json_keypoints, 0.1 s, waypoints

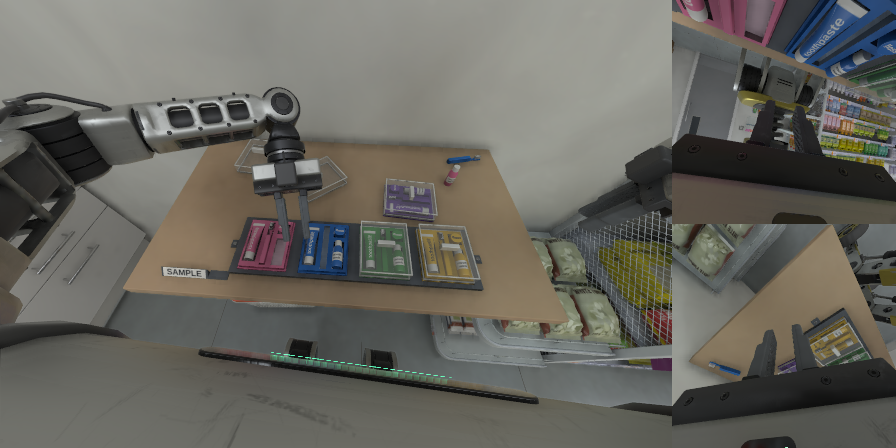R 366 -376 136, 7 16 -98, -91 42 0, 21. L 304 101 95, -79 -23 -57, 28 -96 0, 24. Base. Head 7 56. Camera 110 9 431, 55 7 -83, 12 -99 0
{"right": {"points": [357.7, -395.0, 254.5, 385.1, -384.5, 136.4, 347.5, -367.1, 136.4]}, "left": {"points": [398.1, 128.6, 164.2, 309.6, 80.4, 95.5, 297.6, 122.3, 95.4]}, "base": [0.0, 0.0, 0.000], "head": [0.119, 0.985]}

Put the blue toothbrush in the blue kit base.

{"right": {"points": [357.5, -395.0, 254.6, 384.8, -384.9, 136.3, 347.2, -367.6, 136.4]}, "left": {"points": [398.4, 126.7, 164.1, 309.5, 79.4, 95.3, 297.8, 121.4, 95.4]}, "base": [4.3, 0.2, 0.068], "head": [0.114, 0.975]}
